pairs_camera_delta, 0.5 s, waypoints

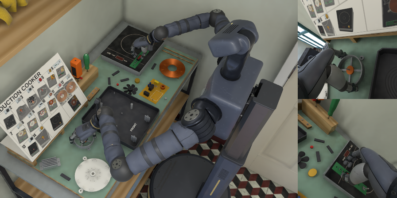R -57 -241 1818, -8 61 79, -93 -34 16, 24, tips 15 27 125, 23 67 125, 7 67 126, -10 40 66, -22 39 59. L -315 193 1592, -8 61 79, 96 -17 24, 89, tips 15 3 124, 24 -102 125, 6 -101 125, -10 -41 58, -21 -40 53. Base. Camera 2253, 8 -61 -79

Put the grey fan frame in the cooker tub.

R: position x=+0 y=+0 z=+0 grip=-1 thumb thumb_x=+0 thumb_y=+0 thumb_z=+0 index index_x=+0 index_y=+0 index_z=+0 middle middle_x=+0 middle_y=+1 middle_z=-1 ring ring_x=+0 ring_y=-1 ring_z=-1 little little_x=+0 little_y=+0 little_z=+0 | L: position x=+21 y=-62 z=-22 rotation rx=-0.2 ry=+2.5 rz=+3.1 grip=-15 thumb thumb_x=+0 thumb_y=-21 thumb_z=+1 index index_x=-1 index_y=+10 index_z=+2 middle middle_x=+0 middle_y=+9 middle_z=+0 ring ring_x=-1 ring_y=-1 ring_z=-1 little little_x=+0 little_y=-1 little_z=-1 | base forward=+0 left=+0 turn_left=+0.0
